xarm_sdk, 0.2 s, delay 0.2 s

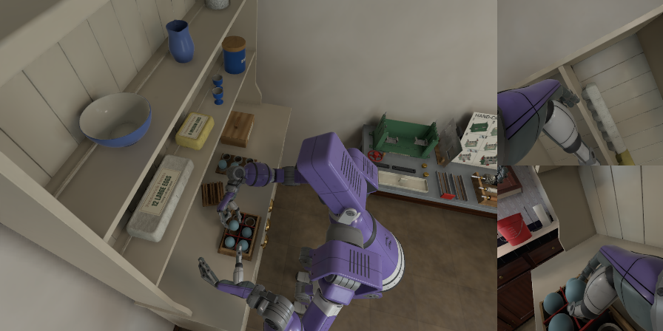R 482 28 97, -55 59 -59, 73 68 0, 24, tips 15 19 124, 15 71 125, 7 45 64, -10 42 57. L 439 258 394, 54 -84 11, -84 -53 12, 96, tips 15 12 123, 21 -106 124, 4 -106 125, -13 -107 122. Base. Camera 294 497 1197, 14 -58 -80, -97 -24 0
right.set_servo_cartesian([482.5, 27.8, 97.3, 179.9, -53.7, 133.0])
right.set_gripper_position(216)
right.move_thumb(15.0, 18.7, 124.1)
right.move_index(15.1, 71.4, 125.4)
right.move_middle(6.5, 44.7, 64.3)
right.move_ring(-9.9, 42.0, 57.0)
left.set_servo_cartesian([439.4, 258.0, 394.1, 47.7, -80.4, 74.7])
left.set_gripper_position(850)
left.move_thumb(15.0, 12.0, 123.1)
left.move_index(21.1, -105.6, 124.2)
left.move_middle(4.0, -106.2, 125.3)
left.move_ring(-12.6, -106.9, 121.5)
base.move(0.0, 0.0, 0.0)

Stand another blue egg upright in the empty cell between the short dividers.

right.set_servo_cartesian([485.6, 28.5, 82.3, 179.9, -53.7, 132.9])
right.set_gripper_position(82)
right.move_thumb(16.8, 26.7, 123.1)
right.move_index(15.8, 63.9, 124.3)
right.move_middle(6.5, 44.7, 64.2)
right.move_ring(-9.9, 41.6, 57.8)
left.set_servo_cartesian([439.5, 258.2, 394.1, 47.7, -80.3, 74.7])
base.move(-0.1, -0.2, 0.0)
